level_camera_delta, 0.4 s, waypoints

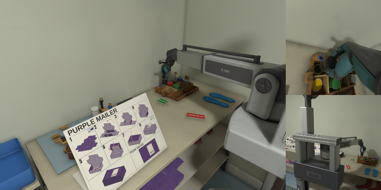R 159 536 1337, 1 100 -2, -22 2 98, 40, tips 15 18 122, 24 72 123, 6 72 123, -8 29 64, -17 31 56. Base. Camera 675, -1 46 89, 100 2 0

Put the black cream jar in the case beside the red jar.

R500529497499500500485t501516497i499490498m500493498r500499499l501500501 B500500500
